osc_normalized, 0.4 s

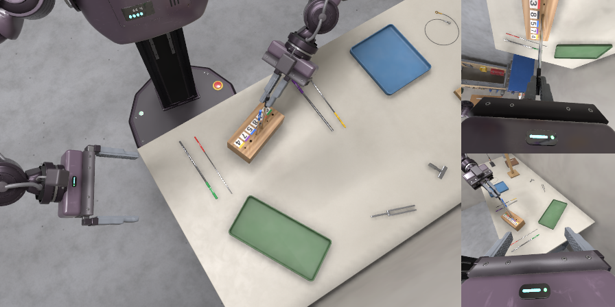R 480 -166 315, 23 77 -59, 95 -31 -4, 110. L 376 169 226, 38 -67 -64, 87 50 0, 8. Camera 680 -36 980, -27 10 -96, 37 93 -1

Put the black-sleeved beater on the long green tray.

[0.000, 0.000, 0.000, 0.000, 0.000, 0.000, -1.00, 0.050, 0.029, 0.386, 0.049, -0.070, -0.011, 1.00]
